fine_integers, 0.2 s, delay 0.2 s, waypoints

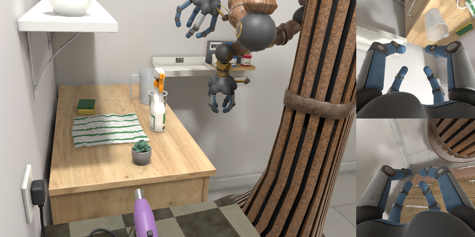R 329 -68 787, 10 -26 -96, 16 96 -24, 33, tips 0 -27 179, 26 0 179, 0 26 179, -26 0 179. L 448 63 1141, 54 4 -84, -55 77 -32, 73, tips 0 46 179, 47 0 179, 0 -46 178, -47 0 179. Base. Camera -343 1186 1319, 54 -74 -39, -79 -61 6
32894,-6774,78749,2226,29852,-3839,3311,0,-2655,17870,2611,2,17877,1,2616,17877,-2641,3,17877,44771,6272,114088,-8914,24236,-2105,7324,0,4642,17864,4686,-45,17861,28,-4642,17826,-4699,39,17855,0,0,0

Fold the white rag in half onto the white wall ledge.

32946,-6787,78749,2199,29826,-3846,3332,0,-2709,17783,2650,2,17857,1,2654,17857,-2668,3,17853,44725,6294,114141,-8813,24257,-2115,7424,0,4624,17863,4616,-46,17855,-12,-4691,17832,-4702,40,17848,-23,1034,2365
